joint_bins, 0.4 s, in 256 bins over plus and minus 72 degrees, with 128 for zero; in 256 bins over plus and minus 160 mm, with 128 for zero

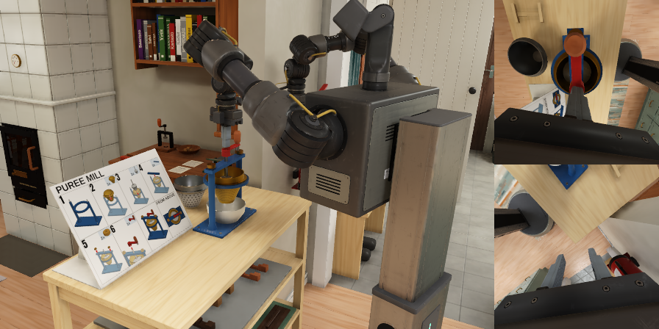R joints 129 31 -120 107 -73 29 81, 507 -254 315, 0 0 -100, 98 -17 0, 44. L joints 121 2 -118 84 -67 33 85, 552 50 289, 0 0 -100, -100 -5 0, 0. Torso joints 809. Base. Camera -494 978 680, 68 -67 -32, -70 -72 1

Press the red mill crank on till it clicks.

128 128 127 126 128 128 127 102 123 128 127 127 129 124 128 1 128 128 128 128
